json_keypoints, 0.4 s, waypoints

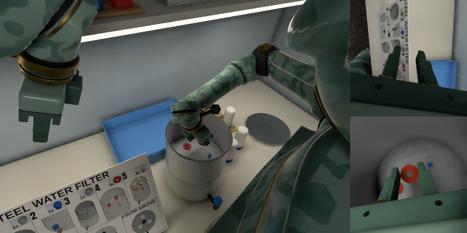R 363 -220 211, -6 -46 -88, -99 13 0, 31. L 416 192 521, 26 33 -91, 88 -46 9, 28. Base. Camera 91 196 784, 51 -51 -69, -68 -73 3
{"right": {"points": [370.5, -164.5, 317.4, 388.1, -223.5, 211.3, 337.5, -216.8, 211.4]}, "left": {"points": [384.6, 152.6, 630.1, 437.1, 181.3, 523.4, 394.7, 203.3, 519.2]}, "base": [0.0, 0.0, 0.000]}

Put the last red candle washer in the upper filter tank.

{"right": {"points": [346.0, -166.1, 306.0, 361.8, -224.7, 199.8, 314.8, -218.5, 200.0]}, "left": {"points": [384.6, 153.2, 630.4, 437.1, 181.5, 523.5, 394.7, 203.4, 519.2]}, "base": [0.1, 0.0, 0.001]}
